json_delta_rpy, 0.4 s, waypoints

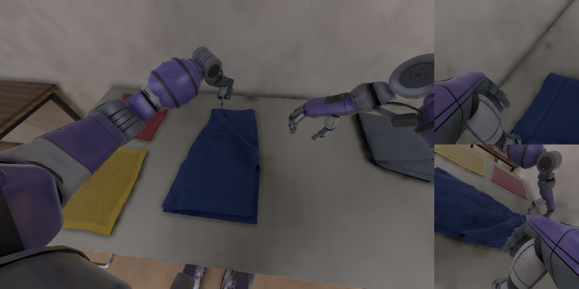R 527 -127 923, 0 0 -100, 16 99 0, 46, tips 15 16 124, 21 77 125, 4 78 126, -13 78 122. L 668 175 858, 0 0 -100, -99 15 0, 48, tips 15 -16 124, 21 -78 125, 4 -79 125, -12 -79 122. Base. Head 20 54. Camera 167 25 1261, 55 20 -81, 34 -94 0

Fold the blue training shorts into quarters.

{"right": {"position": {"x": 0.0, "y": 0.2, "z": 0.0}, "thumb": {"thumb_x": 0.1, "thumb_y": -0.5, "thumb_z": 0.2}, "index": {"index_x": 0.0, "index_y": 0.3, "index_z": 0.0}, "middle": {"middle_x": -0.3, "middle_y": 0.4, "middle_z": -0.5}}, "left": {"position": {"x": 8.0, "y": -41.6, "z": 0.2}, "rotation": {"roll": 0.0, "pitch": 0.0, "yaw": -4.7}, "thumb": {"thumb_x": 0.1, "thumb_y": 0.3, "thumb_z": 0.0}, "index": {"index_x": 0.0, "index_y": -0.2, "index_z": 0.0}, "middle": {"middle_x": 0.0, "middle_y": 0.4, "middle_z": 0.0}, "ring": {"ring_x": 0.0, "ring_y": 0.2, "ring_z": 0.0}}, "base": {"forward": 5.2, "left": -11.7, "turn_left": 4.2}, "head": {"pan": -0.1, "tilt": 0.0}}
